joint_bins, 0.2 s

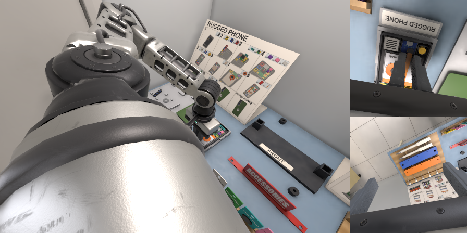R joints 1 130 43 99 -38 115 -143, 273 -296 521, 0 0 -100, 0 100 0, 110. L joints 74 83 -108 129 65 -66 64, 274 323 33, -1 0 -100, -21 98 0, 12. Torso joints 418. Base. Head 66 49. Camera 71 71 508, 26 60 -76, 92 -40 0

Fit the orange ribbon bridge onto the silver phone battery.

128 128 128 128 128 128 128 255 129 129 129 129 129 126 127 27 128 128 128 128 128 128
